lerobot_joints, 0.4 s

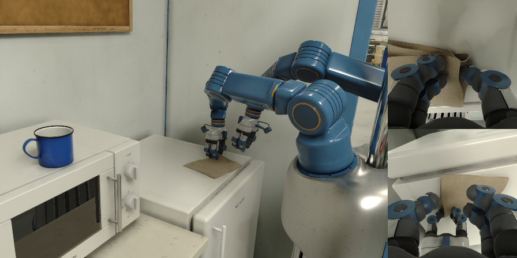R joints -69 89 -62 85 -106 -57 47, 467 160 956, 6 16 -99, -55 83 10, 33, tips 0 -29 116, 15 27 118, -15 27 117. L joints 28 77 40 61 112 -71 -33, 576 231 879, -12 3 -99, 53 -84 -9, 16, tips 0 20 116, 15 -19 118, -15 -19 118. Torso joints 286. Camera -715 722 1426, 91 -27 -31, -27 -96 5
{"right_j1.pos": -68.8, "right_j2.pos": 88.5, "right_j3.pos": -61.9, "right_j4.pos": 84.8, "right_j5.pos": -106.0, "right_j6.pos": -56.6, "right_j7.pos": 47.5, "right_grip.pos": 29, "right_thumb_x.pos": 0.0, "right_thumb_y.pos": -28.8, "right_thumb_z.pos": 115.8, "right_index_x.pos": 15.2, "right_index_y.pos": 27.5, "right_index_z.pos": 117.6, "right_middle_x.pos": -15.2, "right_middle_y.pos": 26.7, "right_middle_z.pos": 117.4, "left_j1.pos": 27.6, "left_j2.pos": 76.8, "left_j3.pos": 39.6, "left_j4.pos": 61.4, "left_j5.pos": 112.0, "left_j6.pos": -70.5, "left_j7.pos": -32.6, "left_grip.pos": 14, "left_thumb_x.pos": 0.0, "left_thumb_y.pos": 19.7, "left_thumb_z.pos": 116.3, "left_index_x.pos": 15.4, "left_index_y.pos": -19.1, "left_index_z.pos": 117.6, "left_middle_x.pos": -15.3, "left_middle_y.pos": -19.2, "left_middle_z.pos": 117.7, "t1.pos": 286.3}

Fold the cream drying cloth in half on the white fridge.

{"right_j1.pos": -68.8, "right_j2.pos": 88.5, "right_j3.pos": -61.9, "right_j4.pos": 84.8, "right_j5.pos": -106.0, "right_j6.pos": -56.6, "right_j7.pos": 47.5, "right_grip.pos": 29, "right_thumb_x.pos": 0.0, "right_thumb_y.pos": -28.7, "right_thumb_z.pos": 116.2, "right_index_x.pos": 14.8, "right_index_y.pos": 27.4, "right_index_z.pos": 118.0, "right_middle_x.pos": -15.1, "right_middle_y.pos": 27.0, "right_middle_z.pos": 117.8, "left_j1.pos": 28.4, "left_j2.pos": 76.0, "left_j3.pos": 39.6, "left_j4.pos": 62.7, "left_j5.pos": 112.0, "left_j6.pos": -70.3, "left_j7.pos": -32.6, "left_grip.pos": 0, "left_thumb_x.pos": 0.0, "left_thumb_y.pos": 10.5, "left_thumb_z.pos": 115.5, "left_index_x.pos": 15.4, "left_index_y.pos": -9.8, "left_index_z.pos": 119.9, "left_middle_x.pos": -15.3, "left_middle_y.pos": -9.2, "left_middle_z.pos": 119.5, "t1.pos": 286.3}
